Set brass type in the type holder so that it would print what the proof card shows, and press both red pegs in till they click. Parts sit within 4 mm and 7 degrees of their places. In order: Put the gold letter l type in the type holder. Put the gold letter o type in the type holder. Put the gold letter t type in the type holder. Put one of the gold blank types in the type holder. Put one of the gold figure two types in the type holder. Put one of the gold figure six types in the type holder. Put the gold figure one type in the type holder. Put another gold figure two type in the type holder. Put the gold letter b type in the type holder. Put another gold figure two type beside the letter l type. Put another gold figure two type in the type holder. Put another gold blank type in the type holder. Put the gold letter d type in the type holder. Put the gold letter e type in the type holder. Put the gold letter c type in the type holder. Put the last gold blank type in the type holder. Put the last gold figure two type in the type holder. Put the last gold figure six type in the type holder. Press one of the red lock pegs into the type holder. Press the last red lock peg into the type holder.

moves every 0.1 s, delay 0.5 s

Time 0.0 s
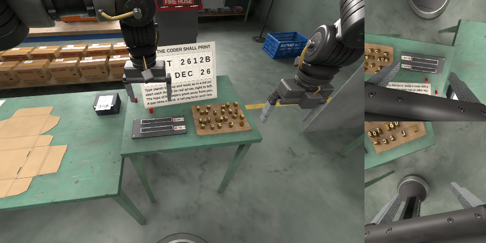C548 R576587331500600500600500504110e614487291 L475587354500600500400500496110e425512320 E498549

hold
R500498500 L500498500
R500493500e500493500 L500493500e500493500
R500485500e500485500 L500485500e500485500
R500478499e500478500 L500478499e500478500
R500472499e500475498 L499472499e500474499
R500472499e500475498 L500472499e500474499
R499474500e499475499 L500473500e500475499
R500477500e499476500 L500477500e500477500
R500478501e500477500 L500478500e500477500
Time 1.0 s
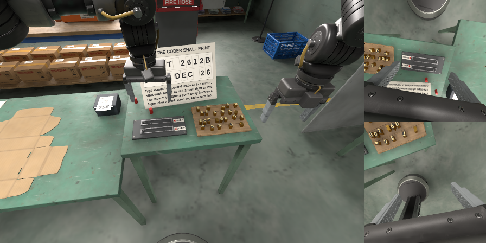C549 R576587331500600500600500504110e614486290 L475587354500600500400500496110e425512320 E498549

R500478500e500478500 L500478500e500478500
R500478500e500478500 L500478500e500478500
R500478499e500478500 L500478500e500479500
R500477500e500478500 L500478500e500478500
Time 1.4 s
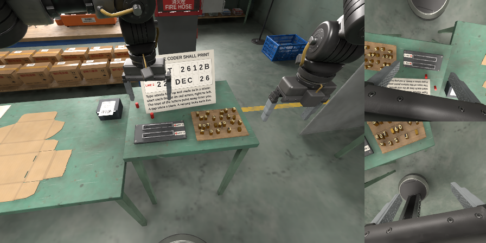C548 R576586331500600500600500504110e614486290 L475585354500600500400500496110e425511320 E498549

R499478500e500478501 L500478500e500478500
R500480500e500479502 L500480500e499479501
R500484500e501481504 L500484500e499482502
R500491500 L500491500e499489501
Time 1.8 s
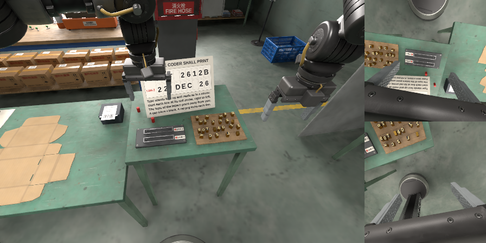C548 R576586331500600500600500504110e614486290 L475585354500600500400500496110e425511319 E498549

hold
hold
hold
hold
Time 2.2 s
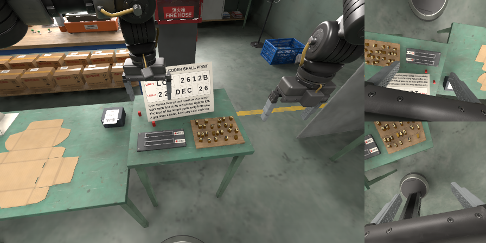C548 R576586331500600500600500504110e614486290 L475586354500600500400500496110e425511320 E498549

hold
B500500499
B500500493
B500500482
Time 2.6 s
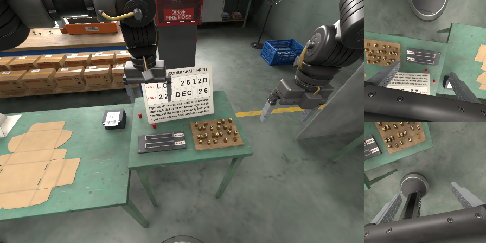C548 R576587331500600500600500504110e614487291 L475587354500600500400500496110e425512320 E498549

B500500470
R503500499 B499500459
L503499499 B499500450
R503500498 B499500441
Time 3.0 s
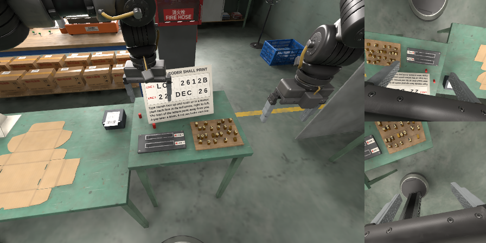C548 R576587331500600500600500504110e614487291 L475587354500600500400500496110e425512320 E498549

L502499499 B499500433
B499500427
B499500423
B499500420
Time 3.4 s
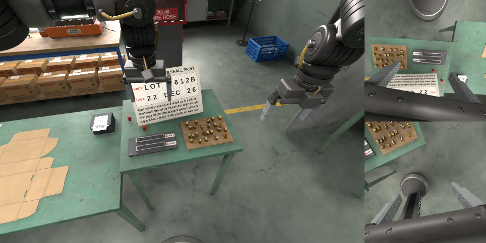C549 R576587331500600500600500504110e613487292 L475587354500600500400500496110e424512318 E498549

B499500420
R501499498 B499500420
B499500421
B499500425
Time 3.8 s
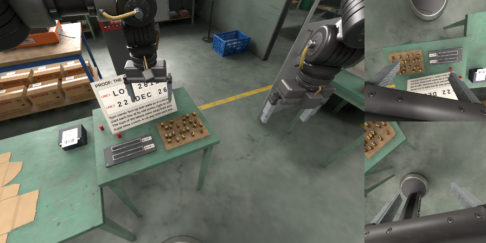C548 R577587331500600500600500504110e612487294 L475587354500600500400500496110e423512318 E498549

B499500429
R498500500 B499500436
B499500445
B499500454
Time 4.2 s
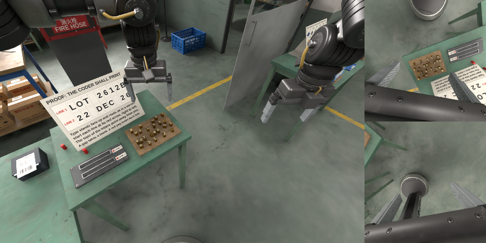C548 R577587331500600500600500504110e612487293 L475587354500600500400500496110e422512318 E498549

L498500500 B499500464
R498499500 B500500475
B500500487
R497500502 L497500500 B503500499
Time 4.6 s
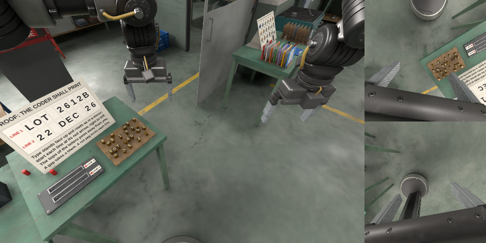C548 R576587331500600500600500504110e613487293 L475587354500600500400500496110e423512318 E498549

B511500511
R498500502 B523501525
L498502504 B536501538
L497504506 B546502547
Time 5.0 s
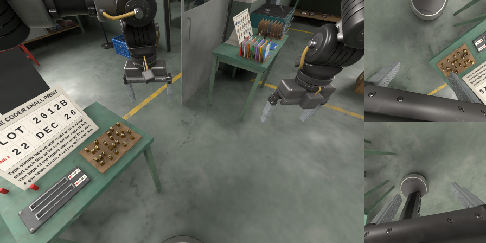C548 R576587331500600500600500504110e614487291 L475587354500600500400500496110e425512320 E498549

R497502507 B555503554
B560503560
B564504563
L497499499 B562504563
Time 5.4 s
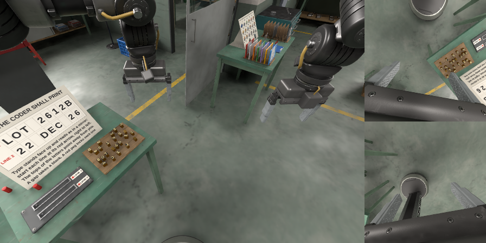C548 R576587332500600501600500504110e615487289 L475586355500600501400500496110e426512321 E498549

B560504561
B555503555
B548502548
L501499498 B538502537
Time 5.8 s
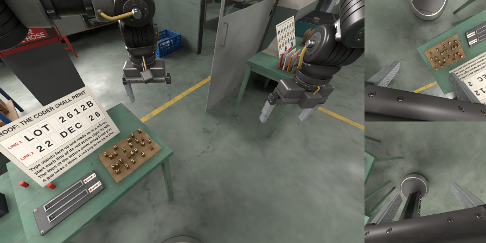C549 R576587331500600500600500504110e615487285 L474587354500600500400500496110e426512318 E498549

B527501527
L502498495 B514501514
R502498493
R503498493 L503497494
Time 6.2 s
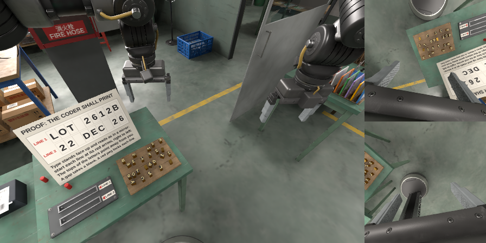C549 R576587331500600500600500504110e615487286 L474587354500600500400500496110e427512318 E498549

hold
hold
hold
hold
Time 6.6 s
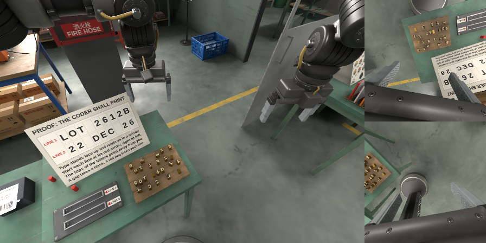C549 R576587331500600499600500504110e614486289 L475588354500600499400500496110e425512318 E498549

hold
hold
hold
hold
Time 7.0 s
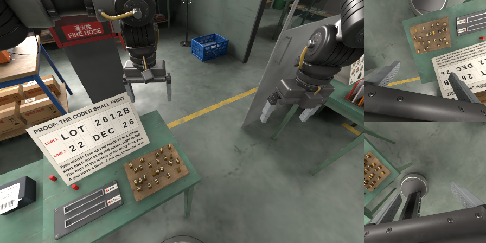C548 R576587332500600500600500504110e614487291 L475587354500600500400500496110e424512321 E498549

B500500500
E510500
E536502
E568503
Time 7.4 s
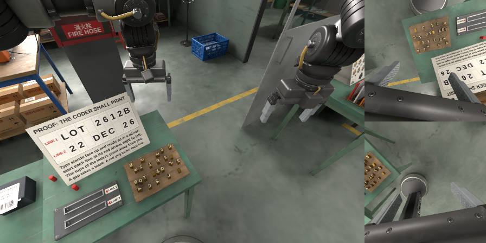C548 R576587331500600500600500504110e614487291 L475587354500600500400500496110e425512320 E498549

E594505
E601505
E587504
E555502
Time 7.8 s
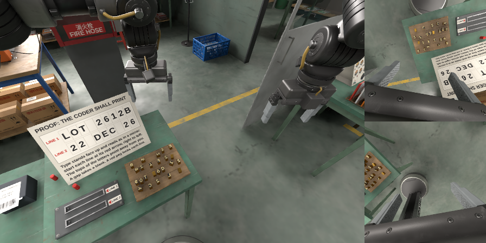C549 R578587330500600500600500502110e615487288 L477587354500600500400500498110e427512321 E499549

hold
hold
hold
hold
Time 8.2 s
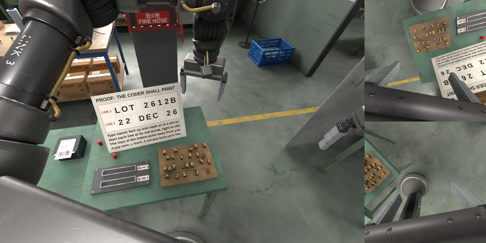C550 R609587296500600500594500466110e628486244 L523587355500600500406500534110e464512343 E520550

hold
hold
L497505499500504500500
L493512497500509500500e493500503
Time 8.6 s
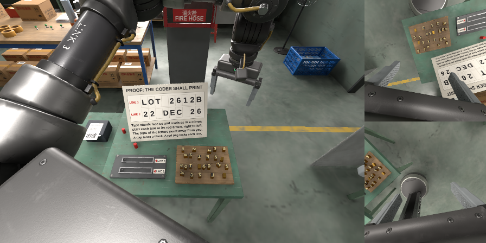C550 R616587280500600500588500453110e629486226 L540587351500600500412500547110e480511346 E528550

L485524493500517500500e487497504
L479534490500525500500e483498506
L473543488500532500500e480509511
L470548486499535500500e481519514
L469551486499536500500e482525515
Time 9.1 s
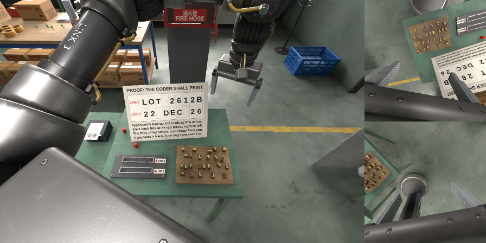C550 R616587280500600500588500453110e629486226 L540587350500600500412500548110e480512347 E528550

L469551486500537500500e483528515
L470551486500537500500e484533515
L470550486500537500500
L472547486500534500500
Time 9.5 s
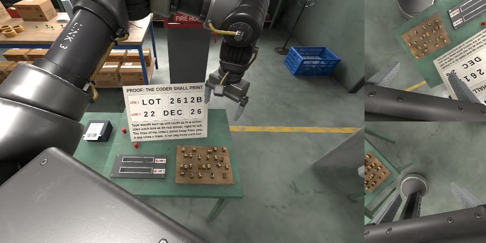C550 R616587280500600500588500453110e629486226 L533600347500600500432500573110e474512349 E528550

L475541488500531500500
L481531491500523500500
L488519495500514500500
L495509497500506500500
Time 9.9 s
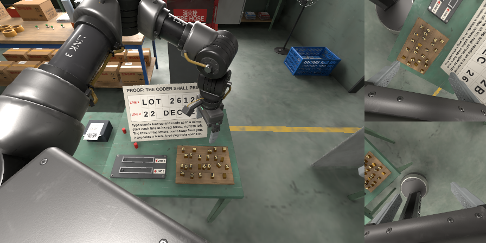C550 R617587280500600500588500453110e629486226 L521620342500600500475500597110e468523355 E528550

hold
hold
hold
hold
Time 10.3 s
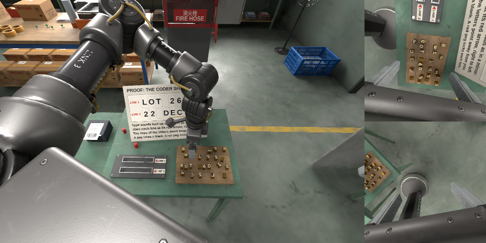C550 R617587280500600500588500453110e629486226 L511636337500600500517500599110e464535358 E528550

L503500498500500500460
L508503495500500500460
L518514490500499500460
L527528485500498500460e533522494
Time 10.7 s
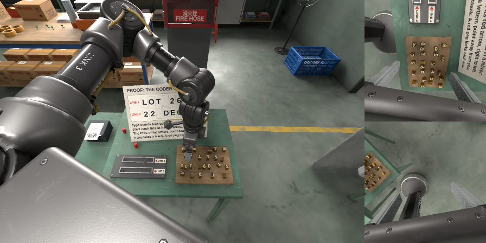C550 R616587280500600500588500453110e629486226 L510639336500600500522500597110e463537359 E528550

L535542481500497500460e544534489
Re501501499 L538550479500497500460e546542485
L536553479500497500467e542547482
L532551481500498499500e535543481
L523543486500498499500
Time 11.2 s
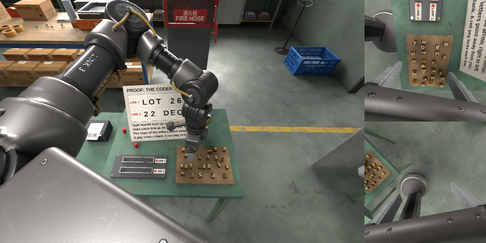C550 R617587280500600500588500453110e629486226 L513641335500600500522500598093e468539358 E528550

L515532492
L507518497
L502507499
hold
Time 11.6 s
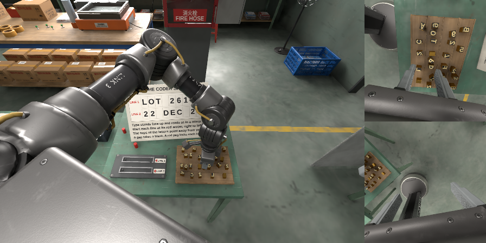C550 R616587280500600500588500453110e629486226 L527659327499600500518500598035e484554352 E528550

hold
hold
L500505500500498500500
L501511499500497500500
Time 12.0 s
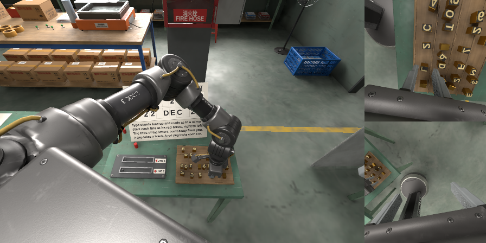C550 R616587280500600500588500453110e629486226 L534672323500600499516501599031e492565347 E528550

L500515499
L500514499
L500511500
L500508500500500500479
hold
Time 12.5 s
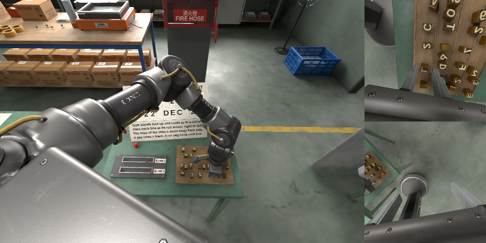C550 R616587280500600500588500453110e629486226 L534673323500600500516500599031e492566347 E528550

hold
hold
hold
hold
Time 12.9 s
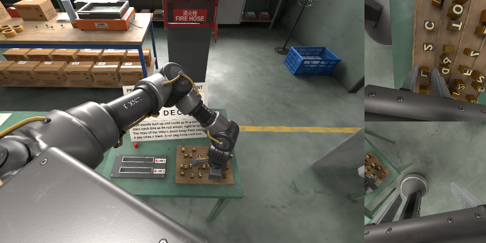C550 R616587280500600500588500453110e629486226 L534678322500600500514500599031e492570346 E528550

L500499500
L500494500
L500488500
L500481500
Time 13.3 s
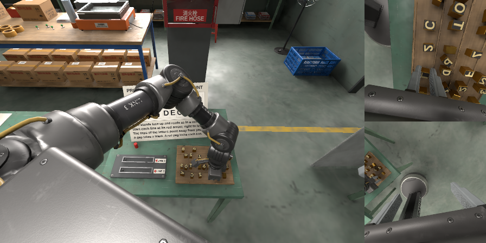C550 R616587280500600500588500453110e629486226 L534680322500600500514500599019e492571345 E528550

L499479499
L494481501e496483506
L486487504
L472491508500499500500
L458492512500498500500
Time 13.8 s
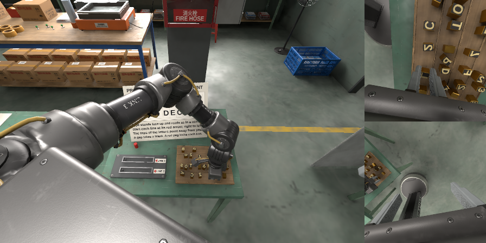C550 R616587280500600500588500453110e629486226 L534677323500600500514500599019e492570346 E528550

L446493514500497500500
L441494516500497500500e447491520
L439496516500497500500e440497517
L439497516e435501513
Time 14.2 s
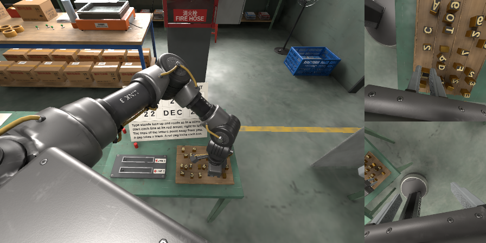C550 R616587280500600500588500453110e629486226 L532670323500600500514500599019e490564349 E528550

L439499516500497500500
L439500517500497500500e429504503
L439502517500497500500e427507497
L440504516500498501500
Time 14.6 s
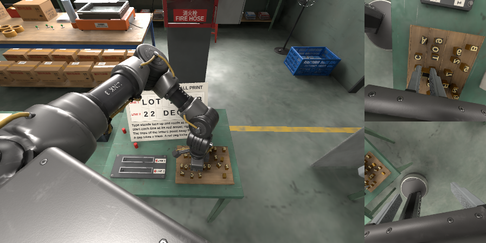C550 R616587280500600500588500453110e629486226 L513668328500600500510500599019e473561356 E528550

L443505515500498501500
L450506513500498500500
L463507510500498500500e454507486
L477508506
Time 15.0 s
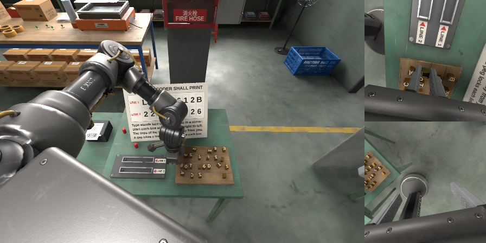C550 R616587280500600500588500453110e629486226 L489667335500600500507500600019e446561360 E528550

L489505503
hold
hold
hold
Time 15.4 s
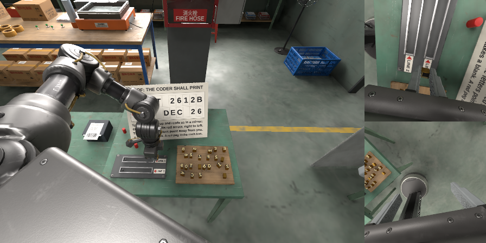C550 R617587280500600500588500453110e629486225 L467669341500600500504500600019e421562356 E528550

hold
L500506499
L501512499
L501515499
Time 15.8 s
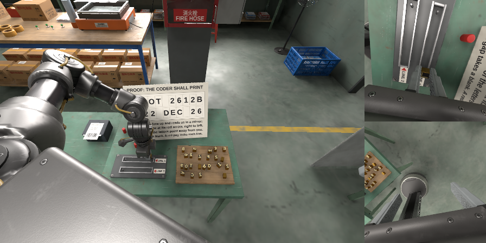C550 R617586280500600500588500453110e629486225 L461671343500600500503500600019e413564354 E528550

L501513500
L500511500
L500508499
L501505499
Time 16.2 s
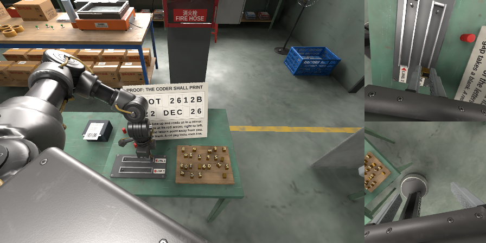C550 R617587280500600500588500453110e629486226 L461671343500600500503500600019e413565354 E528550

L502503500
L503501500
L503501500
hold
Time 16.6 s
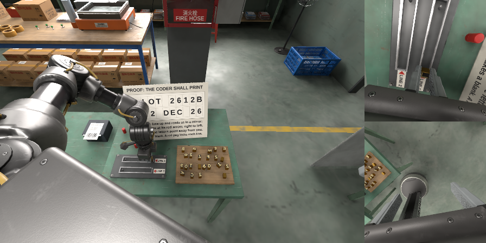C550 R616587280500600500588500453110e629486225 L461677342500600500503500600019e414568353 E528550

hold
L503501500500500499514
L503501500500500499507
hold
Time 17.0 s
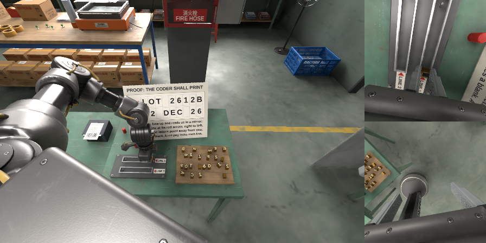C550 R617587280500600500588500453110e629486226 L462678342500600500503500600019e415570353 E528550

hold
L499497500
L499493500
L499488500
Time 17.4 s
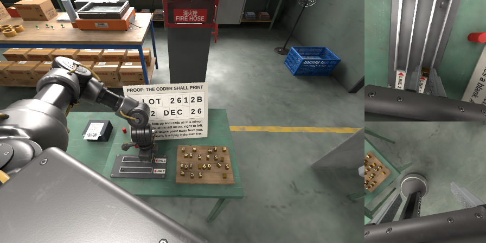C550 R617587280500600500588500453110e629486226 L462678343500600500503500600023e416570354 E528550

L500483500
L504482499500501500496
L511484497500502500500
L524488494500504501500
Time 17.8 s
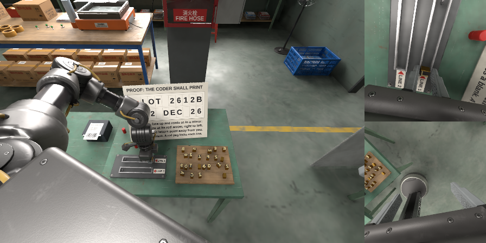C550 R616587280500600500588500453110e629486225 L462678342500600500503500600026e415570353 E528550

L540491491500507501500e544498513
L555494488500510500500e560501513
L565498486500512500500e571504510
L566502485500512500500e572506505
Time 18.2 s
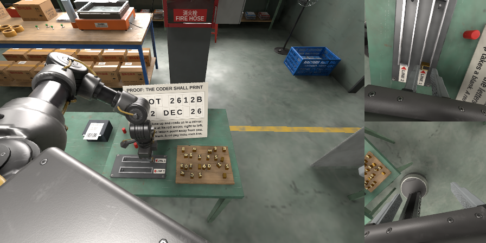C550 R617587280500600500588500453110e629486226 L463672342501600500504500600025e414566354 E528550

L563506485500512500500
L550509488500510500500
L534512491500507500500
L518510496
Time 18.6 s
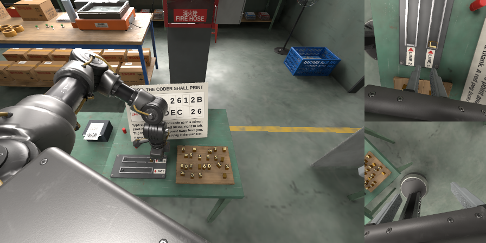C550 R617587280500600500588500453110e629486226 L480669338500600500514500599022e429566358 E528550

L507506498
hold
hold
hold
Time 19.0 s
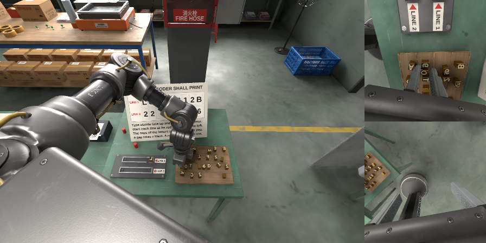C550 R616587280500600500588500453110e629486226 L502671333500600500528500596022e455569358 E528550

L500500500500500500505
hold
hold
L500503501500496500497
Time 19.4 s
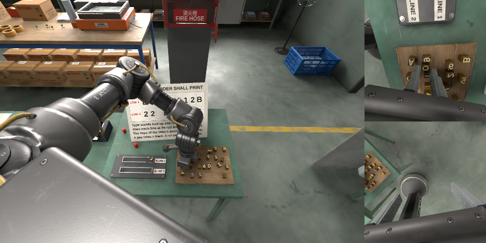C550 R617587280500600500588500453110e629486226 L505674332500600500530500595022e460571357 E528550

L500507501500492500500
L500511500
L500512500
L499511500
L499508500
